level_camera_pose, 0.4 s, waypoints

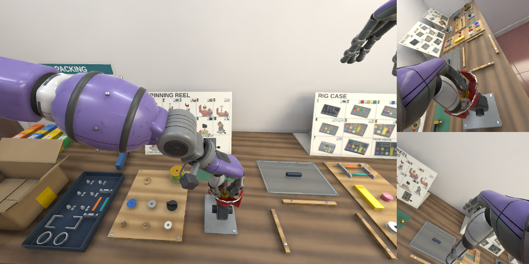R 347 58 334, 0 100 0, 5 0 100, 96, tips 15 -12 123, 21 106 124, 4 106 125, -13 107 122. L 67 355 240, -1 100 0, -97 -1 -25, 18, tips 15 -31 124, 24 -64 125, 6 -64 125, -10 -43 56. Base. Head 3 34. Camera 516, 0 56 83, 100 0 0
R587514333500600500505500600096t500500500i500500500m500500500r500500500 L517589310499600500403499475018t500500500i500500500m500500500r500500500 B500500500 E500500

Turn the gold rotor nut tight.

R587515333500600500505500600096 L517589311500600500406500533004t501490497i498505499m500505499 E500501
